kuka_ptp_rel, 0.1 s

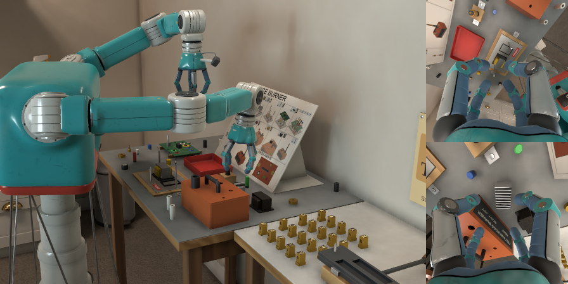R joints 91 19 -74 54 -85 95 -67, 535 -54 102, -14 -3 -99, 49 -87 -4, 68, tips 0 -41 123, 41 0 123, 0 40 123, -40 0 123. L joints 112 40 -72 92 -66 97 -12, 414 58 299, 0 0 -100, 0 -100 0, 34, tips 0 24 123, 24 0 123, 0 -24 123, -24 0 123. Torso joints 394. Base. Camera 236 -1510 638, 14 94 -30, 99 -15 0

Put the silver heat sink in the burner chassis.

R: PTP_REL {A1 -0.43, A2 -0.36, A3 -0.33, A4 -0.47, A5 -0.40, A6 -0.62, A7 -0.55}
R: GRIP(68.3)
L: GRIP(34.2)
